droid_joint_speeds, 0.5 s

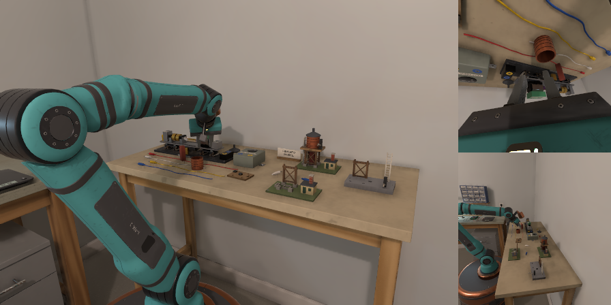R joints -19 -34 132 26 55 -48, 374 194 103, 33 50 -80, -84 55 -1, 33. Camera -340 -675 396, 67 69 -28, 71 -70 -3

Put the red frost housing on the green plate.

[-0.50, 0.23, -0.08, -0.06, -0.23, 0.15, 0.70]
